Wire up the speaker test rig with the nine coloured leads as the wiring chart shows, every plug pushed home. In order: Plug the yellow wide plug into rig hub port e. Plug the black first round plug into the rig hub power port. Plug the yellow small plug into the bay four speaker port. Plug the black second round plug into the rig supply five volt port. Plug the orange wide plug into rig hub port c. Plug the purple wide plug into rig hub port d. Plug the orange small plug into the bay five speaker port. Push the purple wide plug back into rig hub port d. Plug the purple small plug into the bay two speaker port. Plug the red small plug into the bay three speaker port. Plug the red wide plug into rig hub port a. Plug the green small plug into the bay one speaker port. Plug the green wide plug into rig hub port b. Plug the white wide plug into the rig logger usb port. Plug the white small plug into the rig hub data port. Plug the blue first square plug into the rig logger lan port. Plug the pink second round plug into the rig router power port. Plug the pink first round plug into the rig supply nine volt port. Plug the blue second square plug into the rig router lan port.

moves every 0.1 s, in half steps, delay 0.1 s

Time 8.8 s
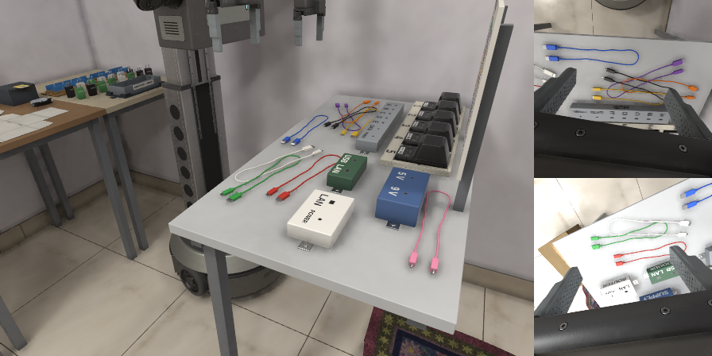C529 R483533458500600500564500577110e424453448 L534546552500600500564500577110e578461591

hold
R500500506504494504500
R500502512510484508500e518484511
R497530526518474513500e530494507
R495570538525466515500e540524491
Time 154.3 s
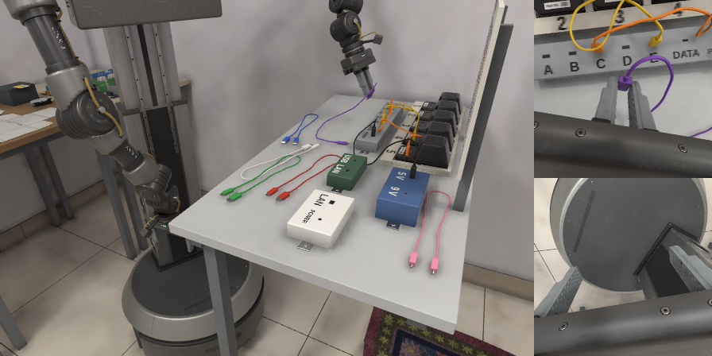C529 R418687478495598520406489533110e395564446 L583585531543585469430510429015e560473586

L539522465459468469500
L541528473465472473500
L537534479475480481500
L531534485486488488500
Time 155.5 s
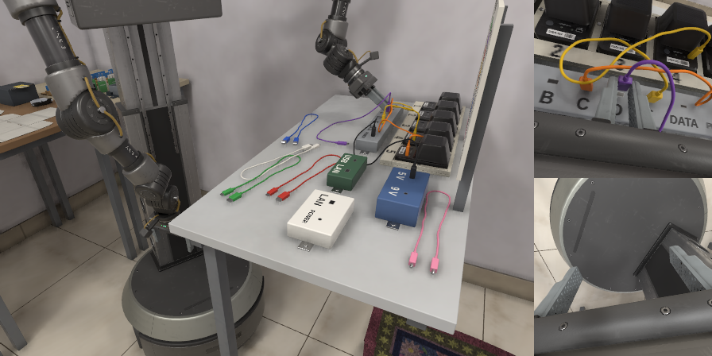C529 R418687478495598520406489533110e395564446 L594594523568562460450500413015e566494571

L498510500
L500512498
L500510500
L500510500
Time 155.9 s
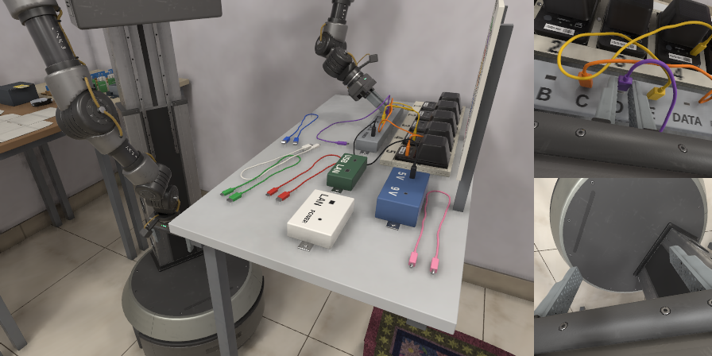C529 R418687478495598520406489533110e395564446 L594596523568562460450500413015e566496570

L498510500
L498512500
L500514500
L500516500502500500500
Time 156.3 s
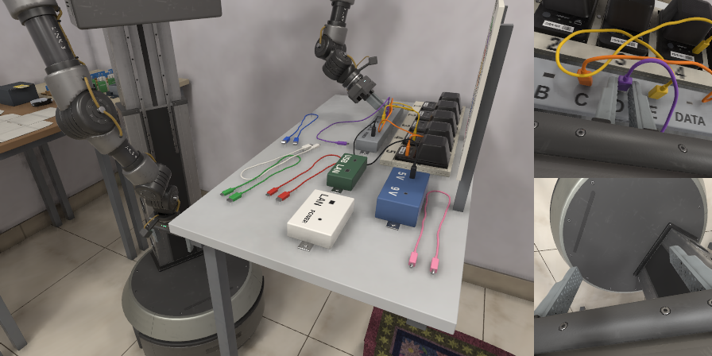C529 R418687478495598520406489533110e395564446 L594597523568561460450500413015e566498569

L500518500
L500520500
L500524500
L500522500
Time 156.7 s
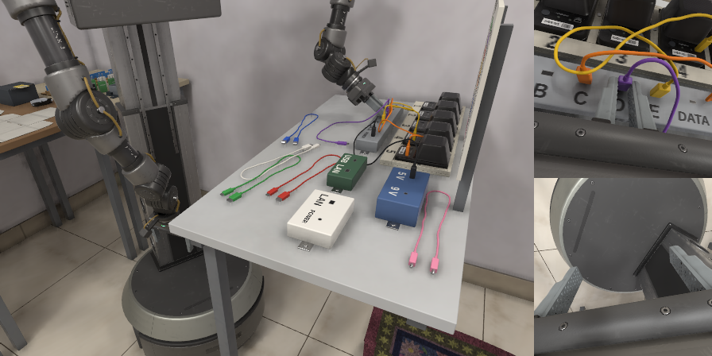C529 R418687478495598520406489533110e395564446 L594599523569560460450500413015e566500568

L502502500502500502500
hold
hold
hold
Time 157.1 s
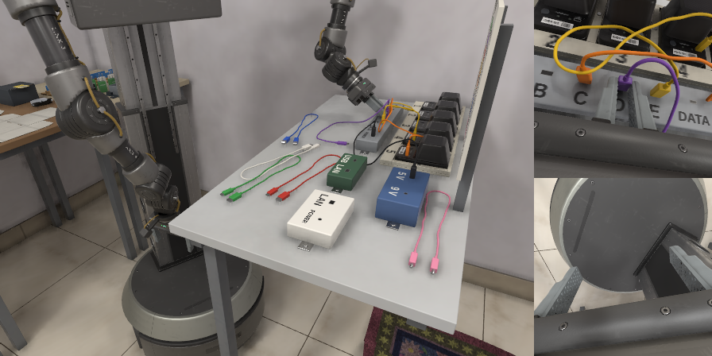C529 R418687478495598520406489533110e395564446 L594599523569561461450500413015e566499568

hold
hold
L500500500
L500498502
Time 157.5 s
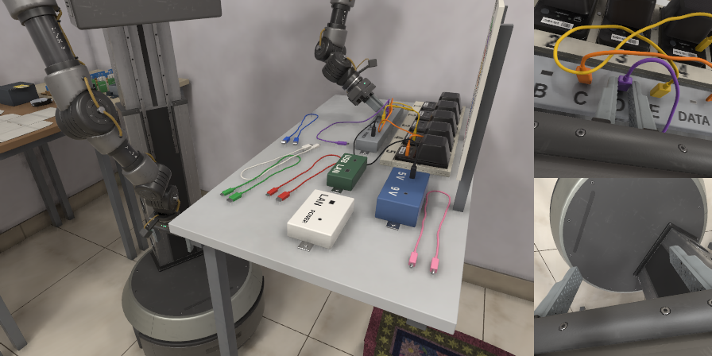C529 R418687478495598520406489533110e395564446 L594599523569561461450500413015e566499568

hold
hold
L500498500500500500510
hold
hold
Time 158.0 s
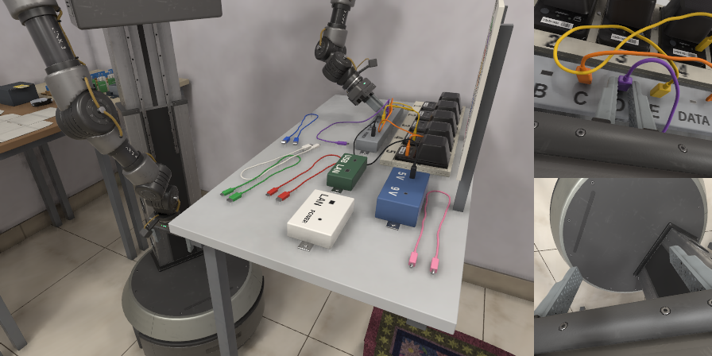C529 R418687478495598520406489533110e395564446 L594599523568562461450500413015e566499569

hold
hold
hold
L494484504
L486456507
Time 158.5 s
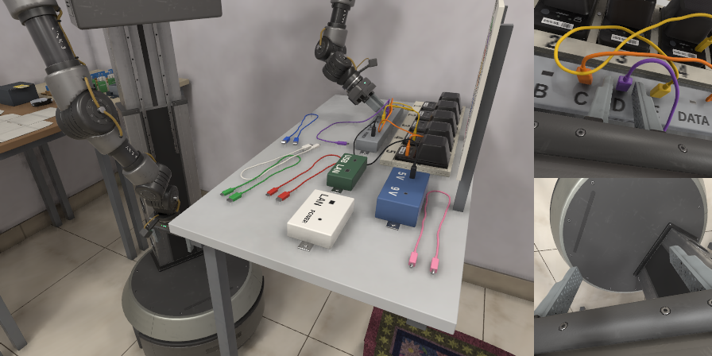C529 R418687478495598520406489533110e395564446 L594598523568562461450500413025e566498569

L480424509494494504500
L478398505484484509500
L480386497471478517500
L483384483461474521500
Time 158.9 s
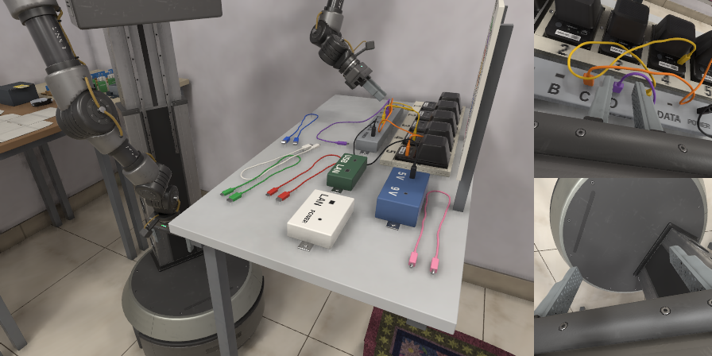C529 R418687478495598520406489533110e395564446 L590580525568562461458489410025e564484579

L485392469455476524503
L487406460451480526500
L488426454449484528500
L484446447451486532500
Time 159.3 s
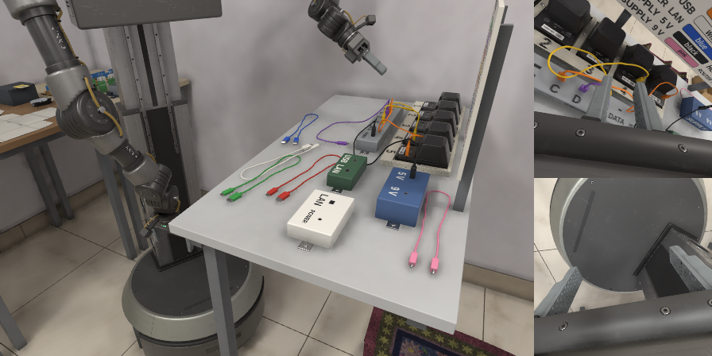C529 R418687478495598520406489533110e395564446 L587561517564559451476455414028e559470587

L482462447453486536500
L480474447455484538500
L478488451461480539500
L476498451465476541500
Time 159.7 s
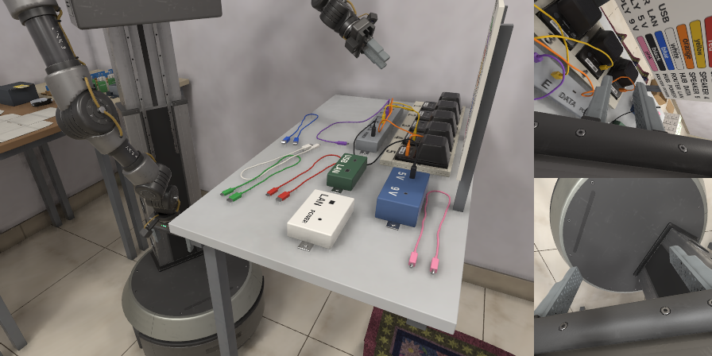C529 R418687478495598520406489533110e395564446 L583556507556557440500428431028e558468588

L476506457466472543500
L475514461470468543500
L475520465473466541500
L475522469475462539500
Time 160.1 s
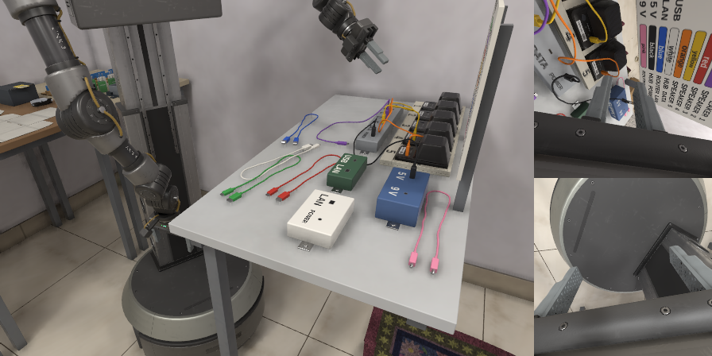C529 R418687478495598520406489533110e395564446 L579557500552560439531420448028e560470586

L475526475477460539500
L473528477479458539500
L473530479479458537500
L475532483481456535500
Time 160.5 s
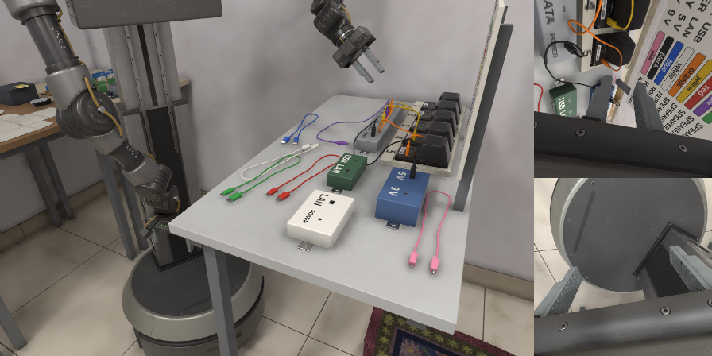C529 R418687478495598520406489533110e395564446 L574563495552564444565428478028e564479579

L474534487481454533500
L474536489481454533500
L472538489481454533500
L474538491481452531500
